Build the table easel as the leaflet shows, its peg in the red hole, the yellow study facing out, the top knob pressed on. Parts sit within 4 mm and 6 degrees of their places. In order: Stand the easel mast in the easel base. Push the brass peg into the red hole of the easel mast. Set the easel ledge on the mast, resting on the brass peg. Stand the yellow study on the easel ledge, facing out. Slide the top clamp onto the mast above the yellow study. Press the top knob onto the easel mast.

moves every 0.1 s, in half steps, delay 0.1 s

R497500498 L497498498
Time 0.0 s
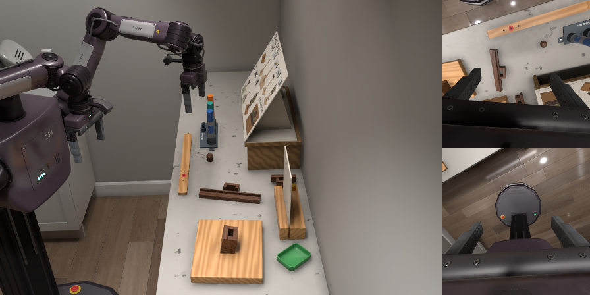C533 R404698555500600500466500406110e340631504 L474709641500600500534500594110e400643660

R497496498 L497496498
R496490499e503490502 L496488499e504492498
R496480499e504480501 L497478500e504480498
R496472499e504470501 L498470499e504472498
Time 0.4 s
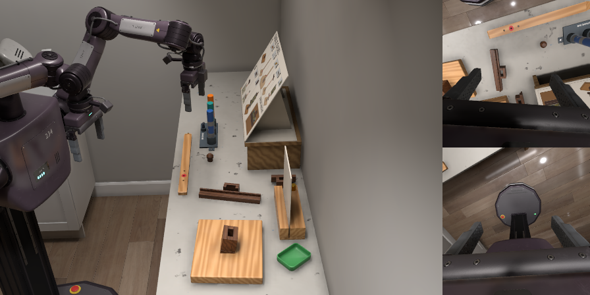C533 R404696555499600500466500406110e340630504 L474708641500600500534500594110e400642660

R497464498e504464501 L497464498e504464498
R498456499e502458504 L497456498e504458495
R498450499e500456507 L496448499e503456492
R496448499e497456508 L496446499e502456491
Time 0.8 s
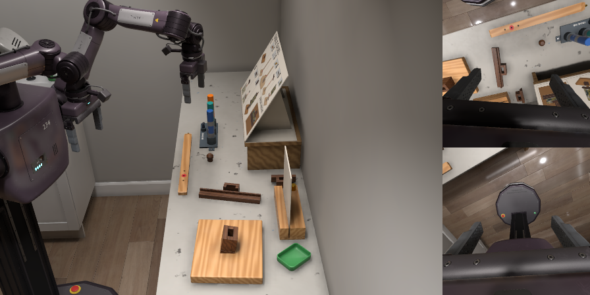C533 R404686555499600500466500406110e340620504 L474698641500600500533500594110e400631659

R496454499e500458503 L497454498e504458495
R497456498e503458502 L497456498e505460496
R498458499e503458502 L498456499e505460496
R498458499e503458502 L498456499e504458495
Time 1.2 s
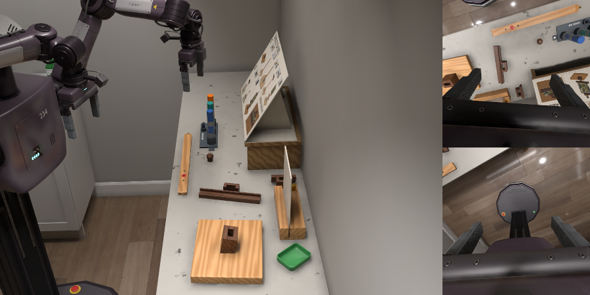C533 R403677555500600500466500406110e339612505 L474689641500600500534500594110e400624659

R497456498e503458502 L496456499e502458497
R496458499e504460501 L496458499e503460500
R496460499e504460501 L496458499e504462498
R497460498e504460501 L497458498e505462496
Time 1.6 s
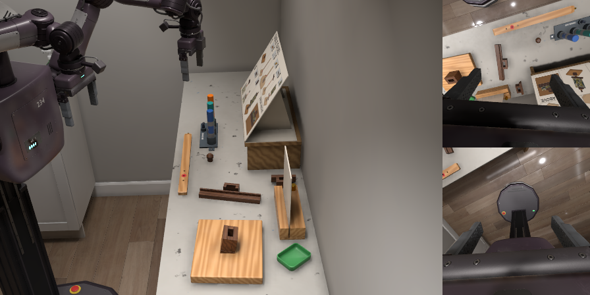C533 R404668555500600500466500406110e339603505 L474679641500600500534500594110e400615659

R497458498e503460502 L497458498e505460496
R497460498e504460501 L497460498e504460498
R496460499e504460501 L496458499e504460498
R496460499e503460502 L496456499e504460498
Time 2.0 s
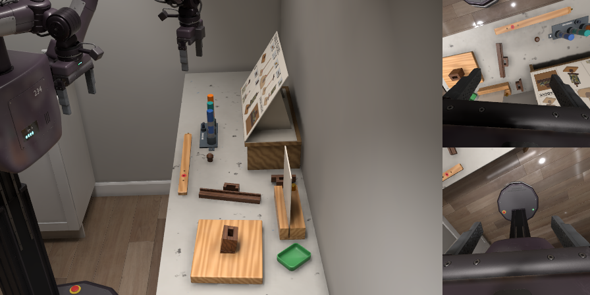C533 R404659555499600500466500406110e339594505 L474670641500600500534500594110e400606659

R496458499e503460502 L497458498e505460496
R496460499e503460502 L497458498e505460496
R497460498e503460502 L496458499e504460495
R497458498e503460502 L496458499e504460495
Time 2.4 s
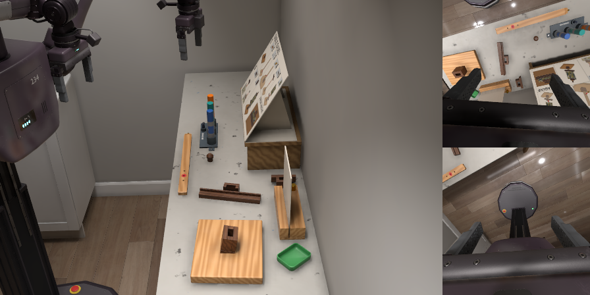C533 R403650555499600500466500406110e339585505 L474661641500600500534500594110e400597659

R497460498e503460502 L497460498e504462498
R496460499e503460502 L497458498e505462496
R496460499e503460502 L496460499e505462496
R497464498e506462499 L496462499e506462499
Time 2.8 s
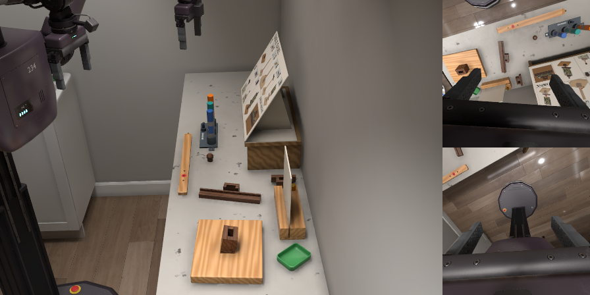C533 R404641555500600500466500406110e339576505 L474652641500600500534500594110e400588659

R497470498e511462495 L497470498e506466505
R496478499e511472495 L497478498e505474504
R496490499e506486499 L496488499e504488498
hold
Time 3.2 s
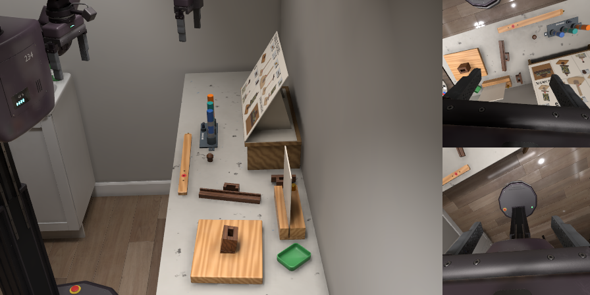C533 R403635555500600500466500406110e340568503 L474647641500600500534500594110e400580660

R497498498
L497496498
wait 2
L497510500500504497500e499502504
L496520502498508496500e493504512
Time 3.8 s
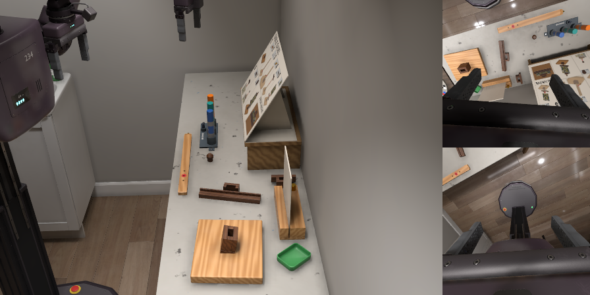C533 R404635555500600500466500406110e340568504 L474647641500600500534500594110e400580660

L496514502e502508514
Le513512512
L497504500500502500460
L498530503498512496460e505526534
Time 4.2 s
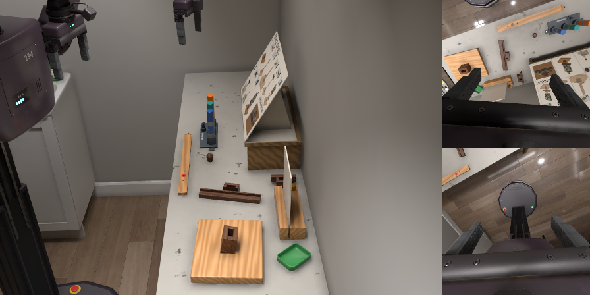C533 R403635555500600500466500406110e340568503 L474650642502600499537501593110e400582664

L496562509494522491460
L491588518491530488500
L487602525491534488500
L483610527491536488464
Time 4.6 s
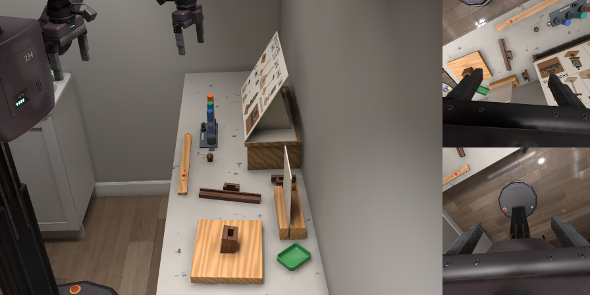C533 R404635555500600500466500406110e340568504 L474663644506600494551502586098e399590676

L479610525493534490500
L475612521496534492500
L472612522498534493500
L472612522500532493500e488556531
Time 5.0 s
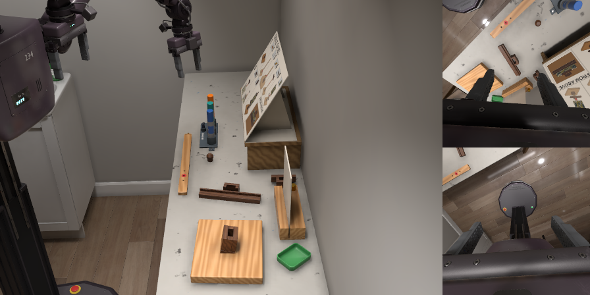C533 R404635556500600500466500406110e340568503 L470688650511598486572502569062e395607691

L471612523502530494500e491538518
L471612523504530495500e506534509
L473616520505530496500e514540508
L476616519507530498500e520554507
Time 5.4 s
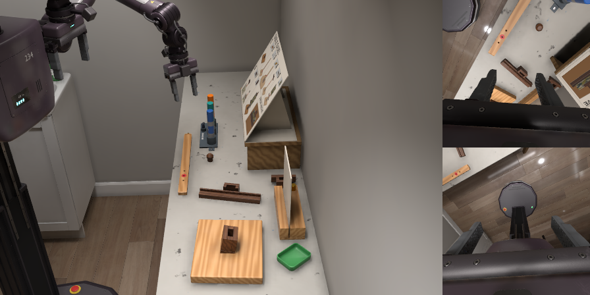C533 R403635555500600500466500406110e340568503 L464714655511598484587498549062e394617696

L480616517508530499500e522576507
L483616517512530501500e511620513
L481616519513530502500e491662508
L481614519512528504500e485660494
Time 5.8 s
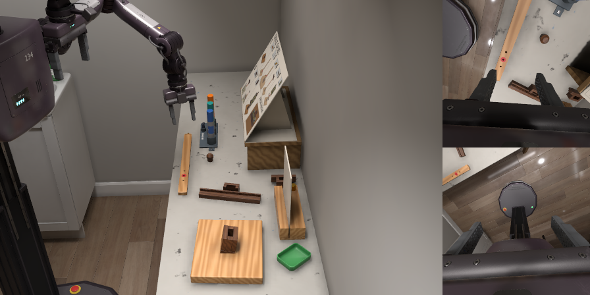C533 R404635555500600500466500406110e340568504 L461741659508599488596496527062e397635698

L483610513514526505500
L486596505514524505500
L492576501511518505500
L496552502508512503500
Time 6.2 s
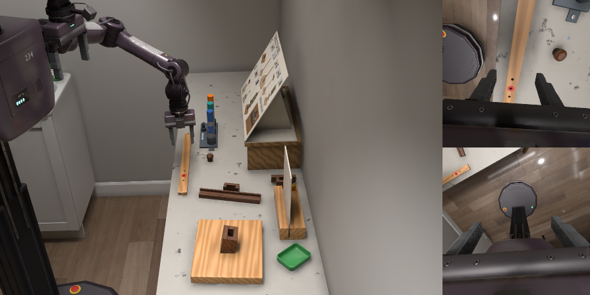C533 R403635556500600500466500406110e340568504 L457766662502600496600498507062e395664694

L499530502504506501500
L498512503
hold
hold
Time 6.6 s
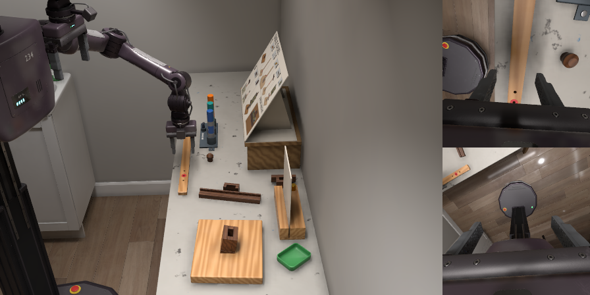C533 R404635555500600500466500406110e340568504 L457774662500600500600500501062e397671691

hold
hold
hold
L497496498
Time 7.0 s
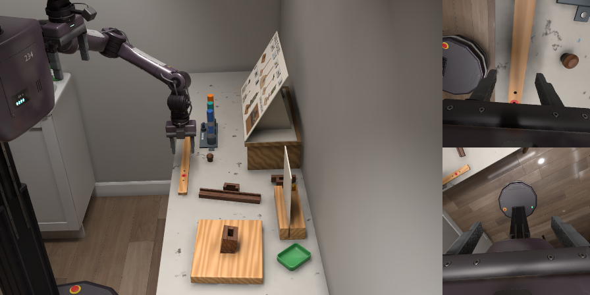C533 R404635555500600500466500406110e340568504 L457774663500600500600500501062e397671691

hold
L497496498
hold
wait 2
L498504499500502500500
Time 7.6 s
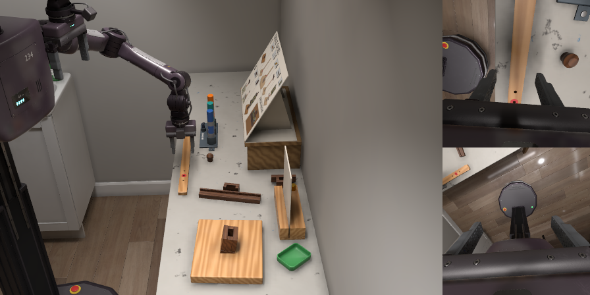C533 R404635555500600500466500406110e340568504 L457774662500600500600500501062e396671691

L500514500
L500524500
L500532500
L500538500
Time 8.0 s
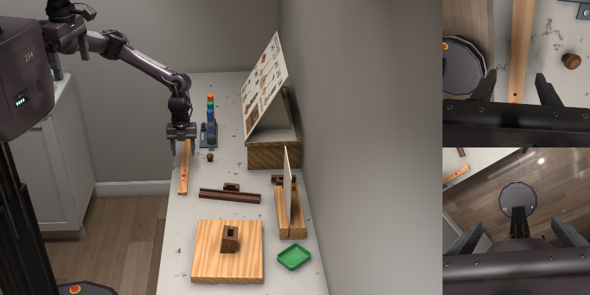C533 R404635555500600500466500406110e340568504 L458777662500600500600500500062e397673689

L500538500
L498530499
L498522499
L497514500
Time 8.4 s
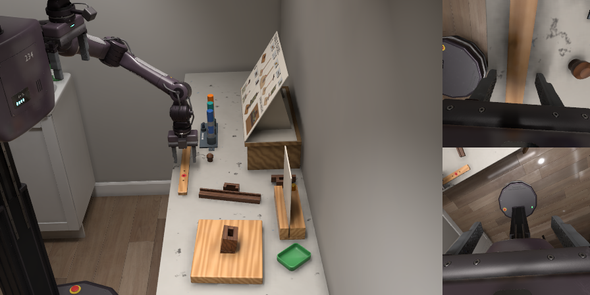C533 R404635555500600500466500406110e340568504 L458785662500600500600500500062e397678686

L497506500
hold
hold
L497498498500500500460
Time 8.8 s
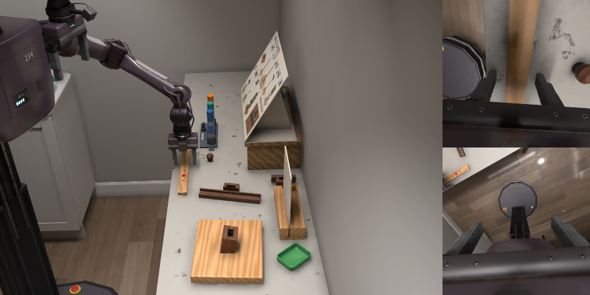C533 R404635555500600500466500406110e340568504 L458788663500600500600500500062e398679685

L497498498500500500460
L498498499500500500460
hold
L498496499501500498460
L497496498501500498468
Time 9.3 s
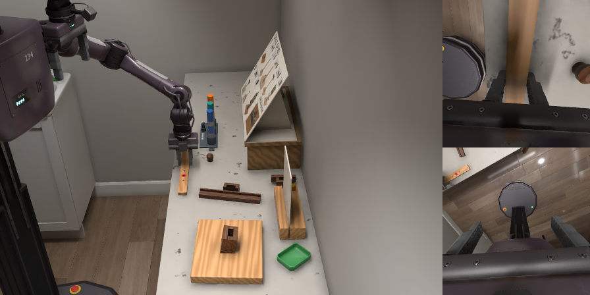C533 R404635555500600500466500406110e340568504 L458788663500600500600500500032e398679685

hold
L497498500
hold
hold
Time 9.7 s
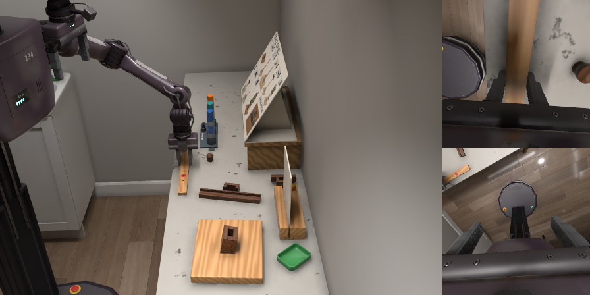C533 R404635555500600500466500406110e340568504 L458788663500600500600500500031e398679685

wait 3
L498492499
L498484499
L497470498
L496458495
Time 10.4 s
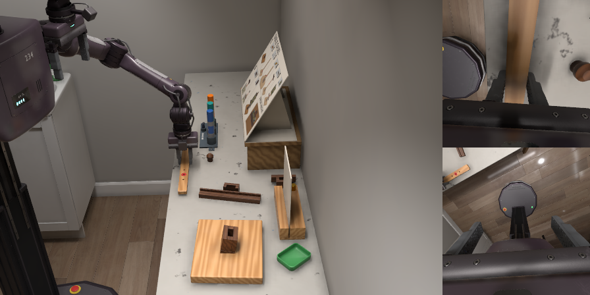C533 R404635555499600500466500406110e340568504 L458785662501600500600499501032e397678686

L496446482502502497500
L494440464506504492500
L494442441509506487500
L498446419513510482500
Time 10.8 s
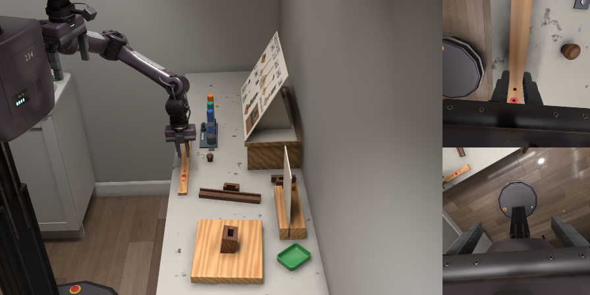C533 R404635555500600500466500406110e340568504 L458774657505600503600495498014e397673690

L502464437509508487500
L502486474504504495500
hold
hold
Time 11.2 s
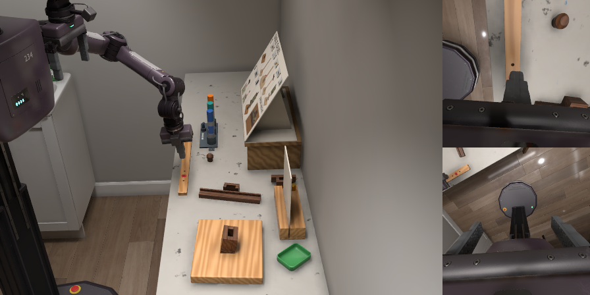C533 R404635555500600500466500406110e340568504 L458768646513599508599488493000e397674689

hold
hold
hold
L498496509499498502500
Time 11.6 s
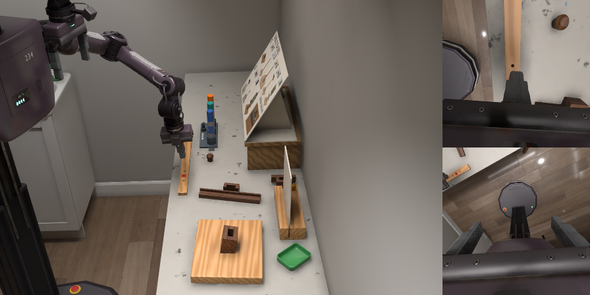C533 R404635555500600500466500406110e340568504 L458768647513599508599488493000e397674689

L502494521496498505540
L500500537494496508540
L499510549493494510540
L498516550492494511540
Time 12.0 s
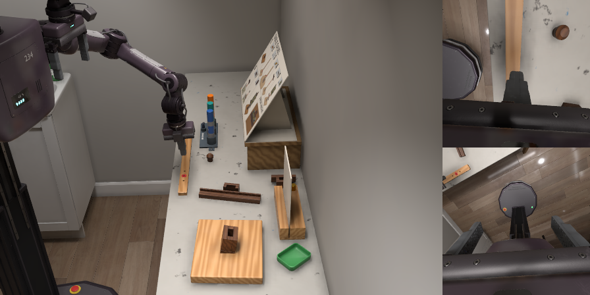C533 R404635555500600500466500406110e340568504 L459768653508600505600492496000e397672690

L496518546492494511540
L495518531494496508540
L494518515498498503532
L495510504
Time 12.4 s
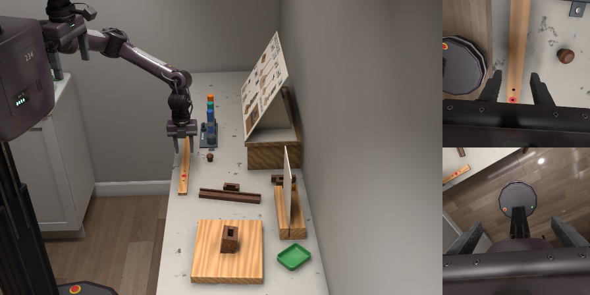C533 R404635555500600500466500406110e340568504 L458773662501600500600499500052e397671690

hold
hold
L497498500
hold
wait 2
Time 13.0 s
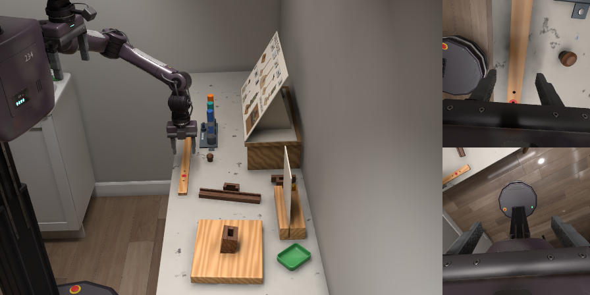C533 R404635555500600500466500406110e340568504 L458774662501600500600499500063e397671690

L497498500
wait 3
L498504499
L498512499
L497522498500500503500
